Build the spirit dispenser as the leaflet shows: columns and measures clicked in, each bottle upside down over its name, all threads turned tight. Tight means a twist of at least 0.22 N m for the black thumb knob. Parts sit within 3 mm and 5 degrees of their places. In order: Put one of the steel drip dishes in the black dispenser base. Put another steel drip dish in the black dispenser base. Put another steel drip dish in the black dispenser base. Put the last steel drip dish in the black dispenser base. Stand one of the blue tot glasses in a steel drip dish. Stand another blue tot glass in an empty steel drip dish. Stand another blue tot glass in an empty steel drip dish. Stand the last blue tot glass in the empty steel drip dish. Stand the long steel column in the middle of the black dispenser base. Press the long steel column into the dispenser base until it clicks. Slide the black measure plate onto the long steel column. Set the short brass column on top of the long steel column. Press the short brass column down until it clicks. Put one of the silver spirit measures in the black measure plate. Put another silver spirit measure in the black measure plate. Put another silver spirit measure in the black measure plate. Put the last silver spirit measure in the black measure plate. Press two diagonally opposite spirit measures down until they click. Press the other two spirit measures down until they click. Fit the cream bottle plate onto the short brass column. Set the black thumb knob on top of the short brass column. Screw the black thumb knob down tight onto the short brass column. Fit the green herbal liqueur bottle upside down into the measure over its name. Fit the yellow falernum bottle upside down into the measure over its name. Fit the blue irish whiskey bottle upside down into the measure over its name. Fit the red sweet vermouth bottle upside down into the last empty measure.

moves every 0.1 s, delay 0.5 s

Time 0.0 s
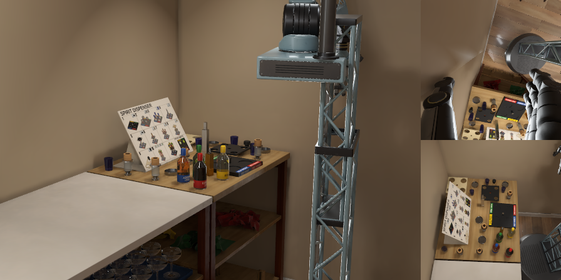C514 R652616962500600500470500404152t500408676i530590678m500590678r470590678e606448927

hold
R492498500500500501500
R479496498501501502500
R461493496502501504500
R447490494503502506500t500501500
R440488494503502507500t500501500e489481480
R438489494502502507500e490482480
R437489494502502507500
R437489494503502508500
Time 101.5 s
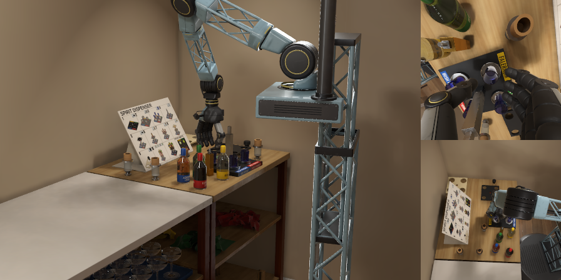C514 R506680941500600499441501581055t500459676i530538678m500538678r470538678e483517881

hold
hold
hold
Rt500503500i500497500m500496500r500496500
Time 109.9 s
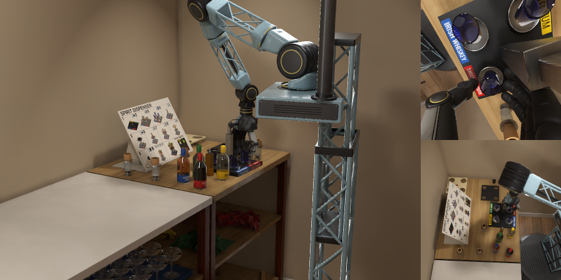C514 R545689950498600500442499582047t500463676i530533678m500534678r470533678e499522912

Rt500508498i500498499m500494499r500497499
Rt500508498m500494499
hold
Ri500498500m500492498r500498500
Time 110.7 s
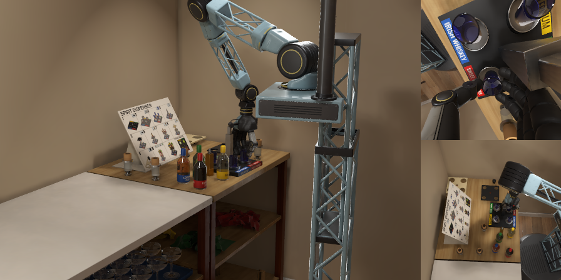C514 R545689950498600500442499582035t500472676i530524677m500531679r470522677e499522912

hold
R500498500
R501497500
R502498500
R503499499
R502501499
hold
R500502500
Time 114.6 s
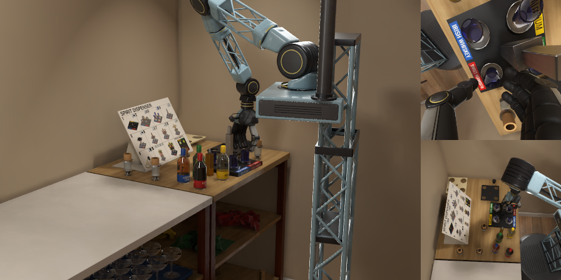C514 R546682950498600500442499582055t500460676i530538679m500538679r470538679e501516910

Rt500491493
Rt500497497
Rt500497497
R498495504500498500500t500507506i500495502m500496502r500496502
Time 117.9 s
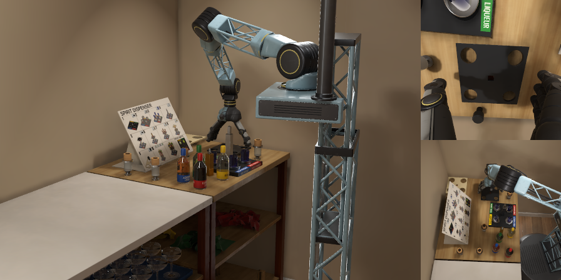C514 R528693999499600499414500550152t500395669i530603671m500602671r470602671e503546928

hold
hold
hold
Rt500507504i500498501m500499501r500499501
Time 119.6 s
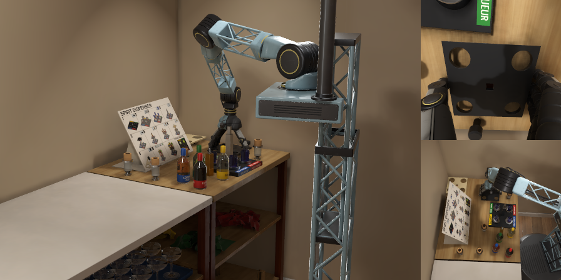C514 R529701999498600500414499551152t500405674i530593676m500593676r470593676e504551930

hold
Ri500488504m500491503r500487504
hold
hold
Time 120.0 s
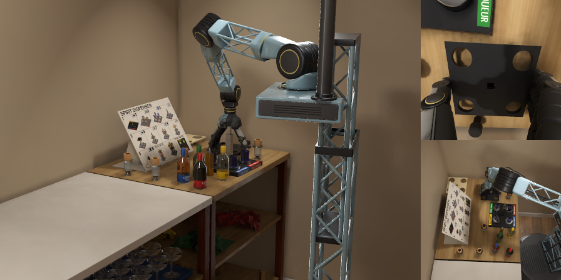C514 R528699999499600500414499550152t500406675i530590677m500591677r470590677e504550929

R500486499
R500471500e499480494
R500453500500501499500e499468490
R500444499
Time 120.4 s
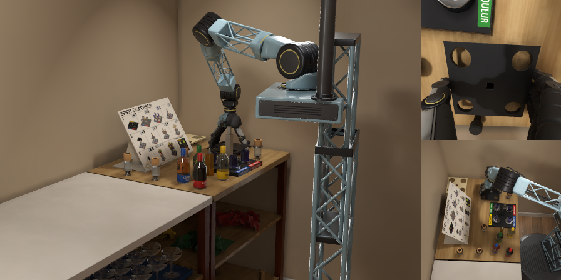C514 R528698999499600500414499550152t500405675i530590677m500590677r470590677e504549929

R499438496
R499439489
R499443478499501499500t500525509m500492503
R498449467e496455466
R498460455499501499500
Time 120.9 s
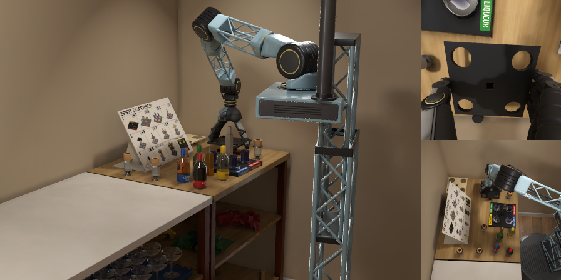C514 R528685999499600500414499551152t500405675i530590677m500590677r470590677e503537924

R498471446
R498482440
R497489438499501499500e496469460
R498494438
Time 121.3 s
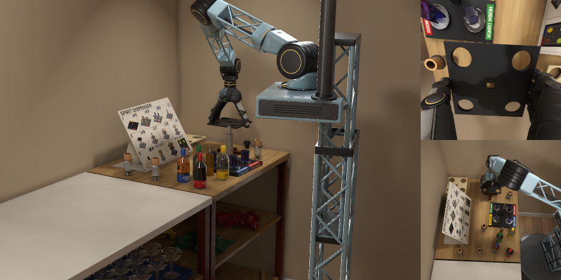C514 R528664999499600500414499552152t500405675i530590677m500590677r470590677e501524916

R498496438
R497501442
R497505449
R499509465499501499500e499494486
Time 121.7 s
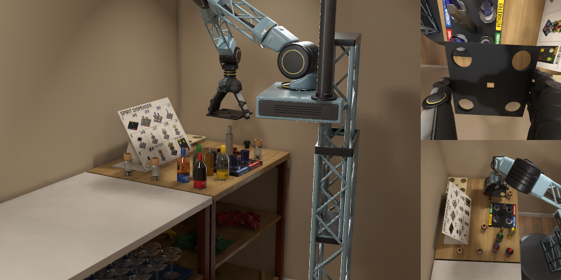C514 R527650979500600500415499552152t500406675i530590677m500591677r470590677e499503895

R500511480
R500508493
R500503498
Rt500526509m500493503r500486505
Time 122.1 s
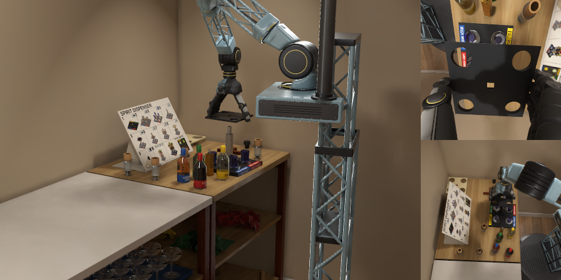C514 R526650954500600500415500553152t500406675i530590677m500591677r470590677e499494881

hold
hold
R500503500499500500500
R501506499t500525508i500485505r500484505
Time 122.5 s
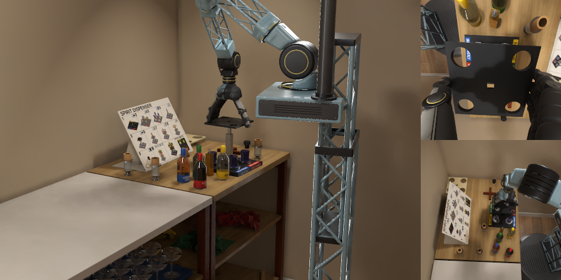C514 R526653947501600500416501554152t500406675i530590677m500591677r470590677e498494880

R501508499499499500500
R501508500
R500506500
R499504500
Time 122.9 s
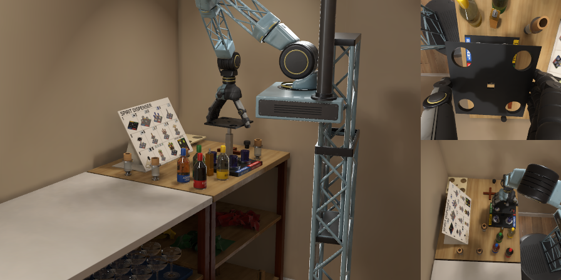C514 R526654946501600499416501554152t500406676i530591677m500592677r470591677e498494880

R499503500500500501500
hold
hold
R499498500
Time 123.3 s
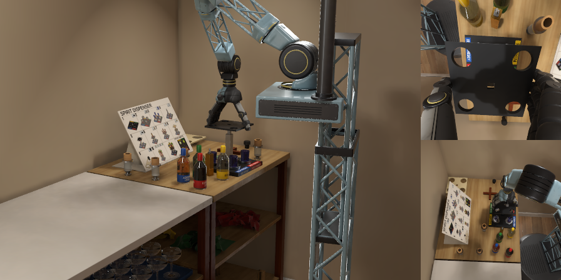C514 R526657946501600498415502553152t500406675i530591677m500592677r470591677e497497883

R499495500
R501495500
R503497500
R503501501
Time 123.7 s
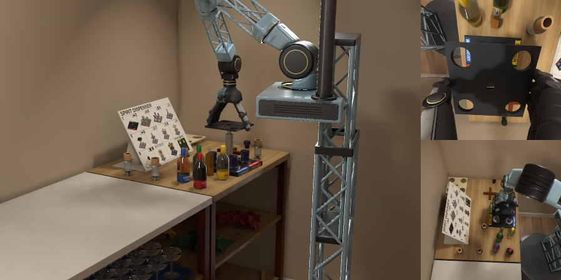C514 R526657946500600498415501553152t500406675i530591677m500591677r470591677e497497883

R501504501m500493502r500484505
R500505500
R500504499
hold
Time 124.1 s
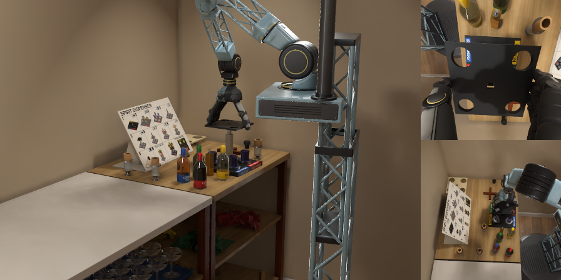C514 R526656946500600498415501553152t500406675i530591677m500591677r470591677e498496882

hold
R500499499
R500496500
R499496500
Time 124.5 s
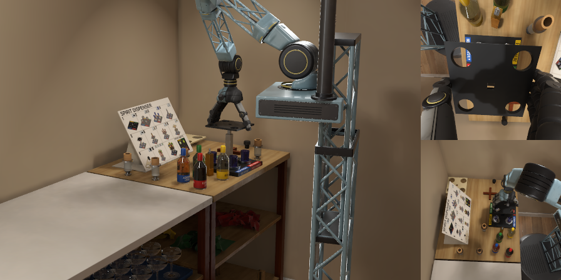C514 R527657946500600498415501553152t500406675i530591677m500591676r470591677e498496884

R498497501
R498501501
R499504501
R500505500
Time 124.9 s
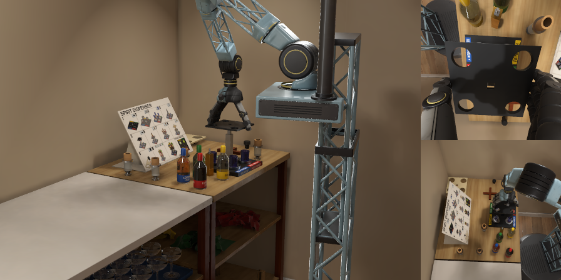C514 R527656946500600498415501553152t500406675i530591677m500591676r470591677e498496883

R500504499
hold
hold
R500499500m500494502r500483506
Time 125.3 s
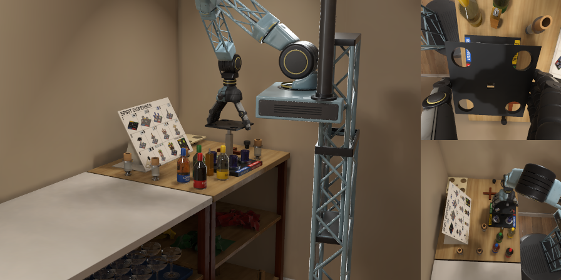C514 R526657947500600498415501553152t500406675i530591677m500591676r470591677e497497883

R500496499
R501496498
R501497497
R501501498
R500505499
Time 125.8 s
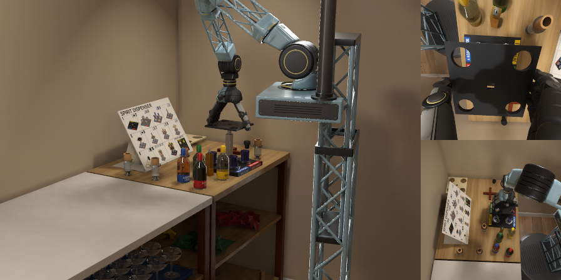C514 R526657947500600498415501553152t500406675i530591677m500591676r470591677e497497883

R500505500
R500503500
hold
hold
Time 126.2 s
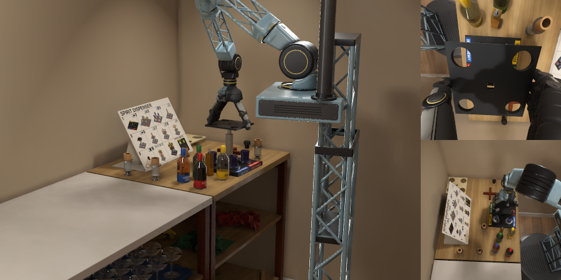C514 R526656946500600498415501553152t500406675i530591677m500591676r470591677e498496882

hold
R500507500
R500514499
R500516500e497510510
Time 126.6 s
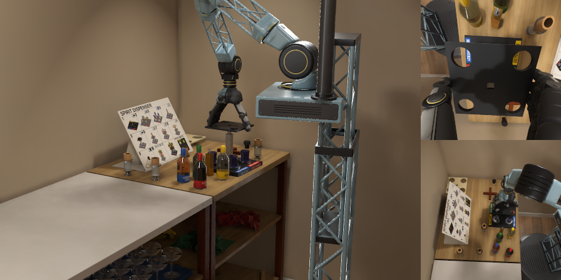C514 R526658946500600498415501553152t500406675i530591677m500591676r470591677e497497884

R500514499500501500500e498508509
R500509499e499506506
R500506500e499504504
Re500502502
Rt500526508m500495502
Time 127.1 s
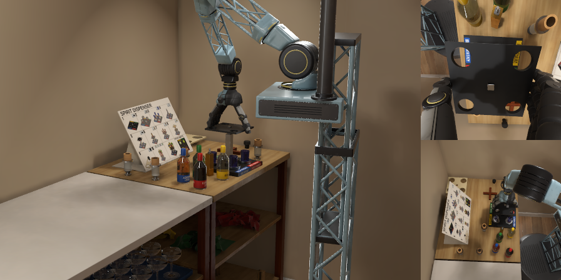C514 R526661946500600498415501553152t500406675i530591677m500591676r470591677e496499885

hold
hold
R500501500t500512505i500492503m500497501r500491503
Rt500499500i500499500m500499500r500499500
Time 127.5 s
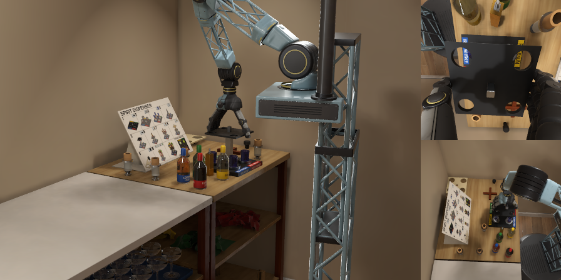C514 R526665946500600498416501554152t500406675i530591677m500591676r470591677e496502888

Ri500501500m500501500r500501500
Rt500500499
Rt500501500i500501501r500501501
Rt500500499m500501500
Rt500496497i500504498m500505498r500504498
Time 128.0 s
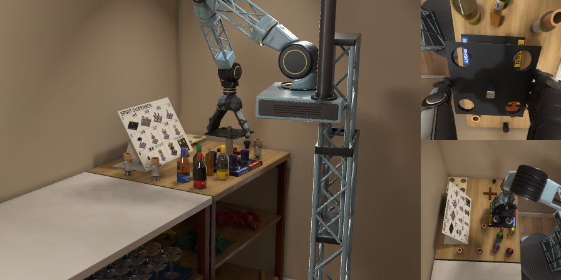C514 R526666946500600498416501554152t500406675i530591677m500592676r470592677e496502888

Rt500491495i500508495m500508496r500508495
Rt500491495m500506497r500507495
Rt500496497i500504497m500503498r500503497
Rt500501500
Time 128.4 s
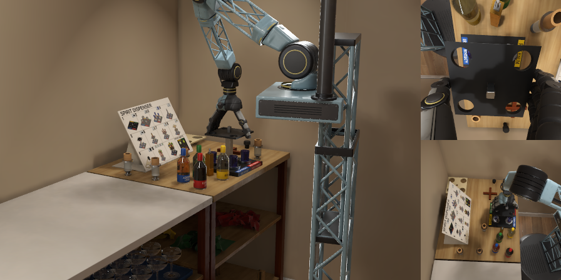C514 R526666946500600498416501554152t500404674i530594676m500594676r470594676e496502888

Ri500499501r500499501
R500493500t500501501
R500481500
R500478499
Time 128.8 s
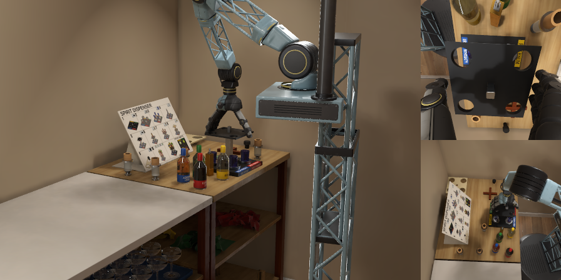C514 R526666946500600498416501554152t500397670i530601672m500600673r470601672e496502888

R500487499m500499500
hold
R500500501500500499500
hold
hold
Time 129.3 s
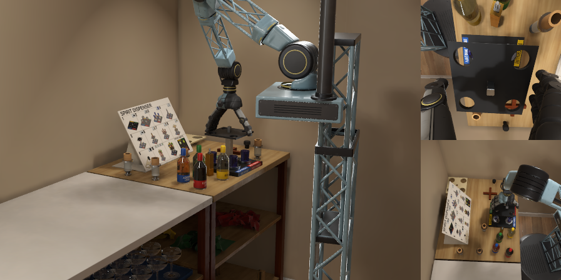C514 R526661946500600498416501554152t500398670i530600673m500600672r470600673e497498885

R499491499501502499500t500503502i500494503m500499501r500495503
R497482497503504497500t500506504i500491505m500496503r500491505e499489477
R492477489505505495500t500509505i500488504m500492505r500489504e499484465
R488478483506506494500t500511504i500488503m500490505r500488503e494488455
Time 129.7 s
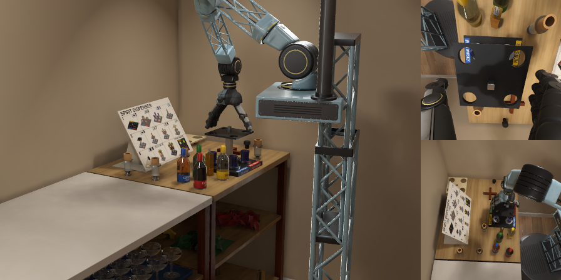C514 R526659946501600498416502554152t500398670i530600673m500599672r470600673e497498884

R484484478506507494500t500511502i500490501m500489503r500489501e487496447
R480491473505507495500t500507501i500491500m500490501r500491500e482504443
R477497468505506495500t500501500i500491500m500490500r500491500e481510441
R474503465505506495500t500497500i500490500m500491500r500490500e481515439
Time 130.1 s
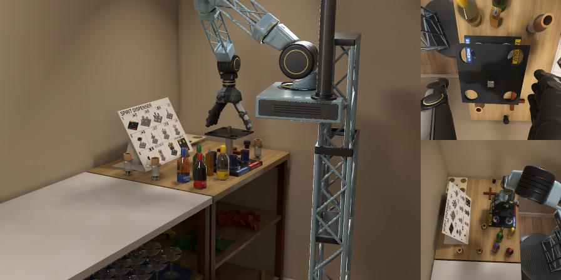C514 R526654945503600501418502557152t500401672i530594676m500597674r470594676e496494876

R473509463506506495500t500501500i500489500m500490500r500489500e482521438
R473516462507507494500t500506500i500489500m500490500r500489500e480530435
R474521462507508494500t500510500i500488500m500489500r500489500
R478529469508508494500t500511500i500488500m500489500r500489500
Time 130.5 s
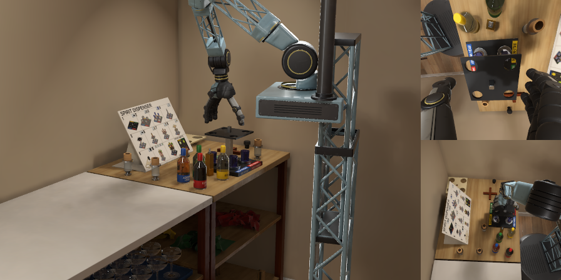C514 R519649935511599508424503565147t500413676i530580678m500584678r470580678e490494853

R484533478508507495500t500511500i500488500m500488500r500488500
R491528489506505496500t500512500i500489500m500488500r500488500
R497519496503504498500t500512500i500489500m500488500r500488500
R500510499t500512499i500488500m500488500r500488500
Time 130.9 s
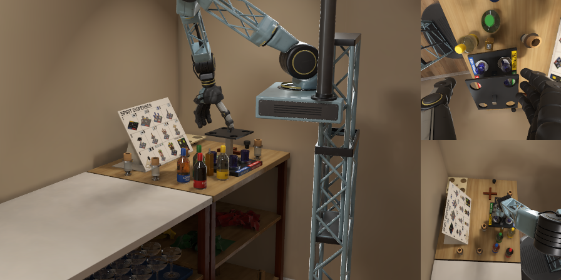C514 R509652922519597514430503572137t500413676i530569678m500573678r470569678e484501833

Rt500512499i500488500m500488500r500488500
Rt500513500i500488500m500488500r500488500
Rt500513500i500488500m500488500r500488500
Rt500513500i500488500m500488500r500488500
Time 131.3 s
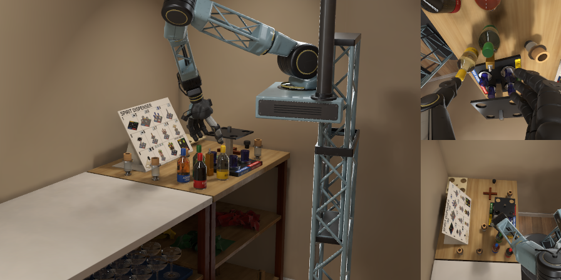C514 R502665912529593522439500579107t500427676i530553678m500558678r470554678e476524811

Rt500511500i500495500m500488500r500495500
R500500501501500500500t500511500i500495500m500490500r500495500
Rt500511500i500497500m500495500r500497500
R500500500t500512500m500497500
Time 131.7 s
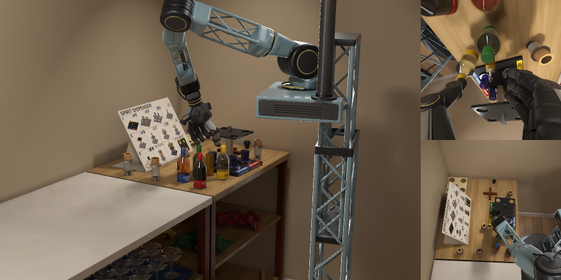C514 R502666911529593521440500580083t500438676i530541678m500545678r470541678e475525811

Rt500512500r500498500
Rt500512500
Rt500502500i500497500m500497500r500497500
R500501500t500507498i500495499m500495499r500495499
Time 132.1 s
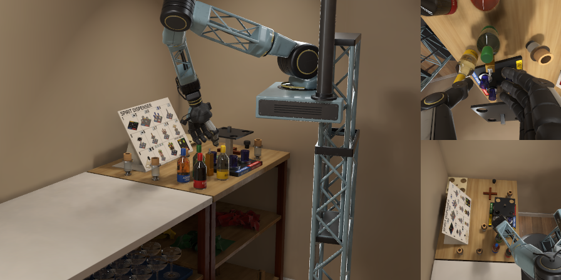C514 R502666912529593522440500580057t500451676i530532678m500532678r470532678e475525811

R501511500499501500500t500502500i500499500m500500501r500501500e496505508
R502523499499503500500t500504500i500499500m500499500r500499500e492512514
R502533499t500501501i500503501m500503501r500503501
R500536500
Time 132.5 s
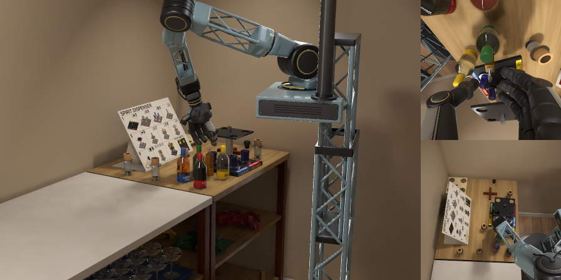C514 R502666912529593522440499580041t500464676i530529678m500529678r470529678e475525811

R501530500i500502500
R500520500m500501500r500501500
R500509500
R500503499500500501500
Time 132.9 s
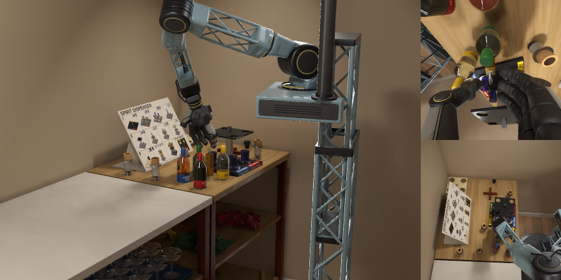C514 R503671911530593521441500581035t500469675i530526678m500527678r470527678e474528814

hold
hold
Rt500502500i500499500m500498500r500498500
Rt500505500i500495500m500494500r500494500
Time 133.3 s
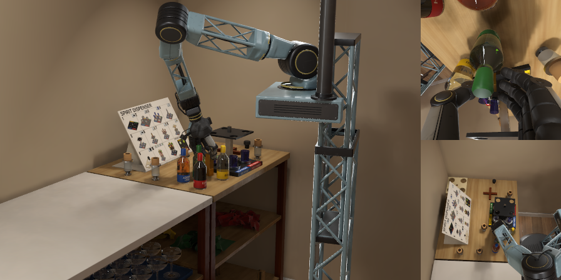C514 R502684911530593521442500581036t500469676i530528678m500529678r470529678e470537818

Rt500508500i500492500m500491500r500491500
Rt500505500i500494500m500494500r500494500
Rt500505500i500495500m500494500r500494500
Rt500501500i500499500m500498500r500499500
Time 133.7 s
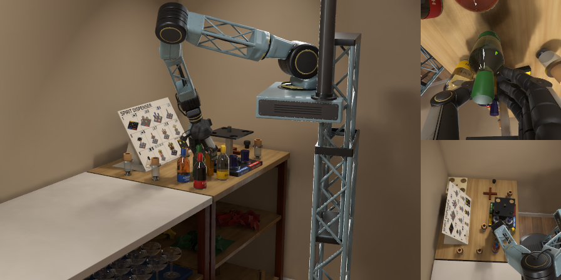C514 R502684911529593521442500582036t500469676i530528678m500529678r470529678e470536818

Rt500505498i500499499m500496498r500498499
Rt500509497i500497499m500494498r500497499
R500498500t500512495i500495498m500493497r500495498
R500488500500499500500t500511496m500492497
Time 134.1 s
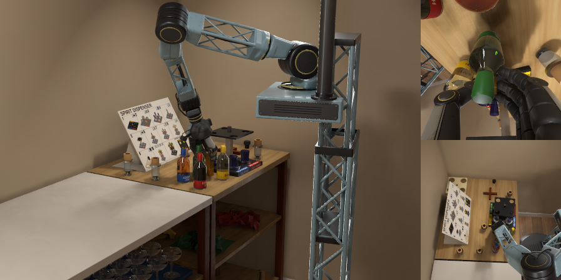C514 R502684911529593521442500582024t500475676i530521678m500522679r470521678e470536818

R500475500500498500500m500490497r500496499
R500460500501497501500t500508498i500498500m500488496e514467489
R501449500501496501500t500507498
R502442502501495501500m500487496
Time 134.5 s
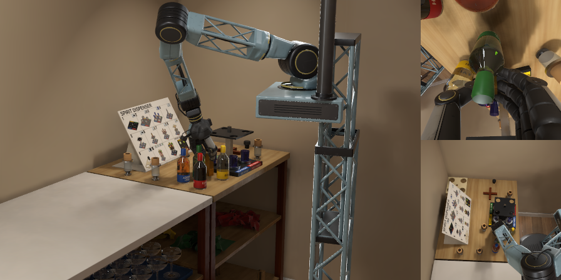C514 R502684911529593521442500582022t500477675i530520677m500522679r470518678e470536818

R504439505501494501500e526456482
R508440511501494501500e526456490
R513442518501494501500e525459498
R520450528502493500500e522463512
